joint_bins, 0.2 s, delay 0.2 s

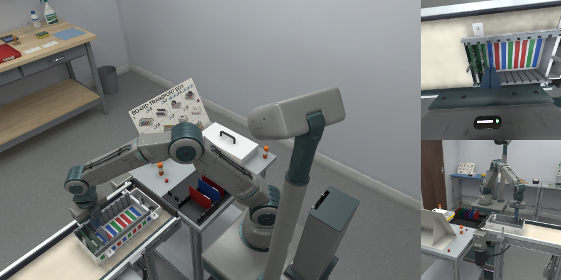R joints -40 37 7 79 -5 64 47, 479 413 165, 0 0 -100, 1 -100 0, 1. Torso joints 562. Base. Camera -246 622 1090, 51 -57 -65, -75 -67 -1

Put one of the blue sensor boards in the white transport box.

128 131 128 130 128 123 128 0 128 128 128 128
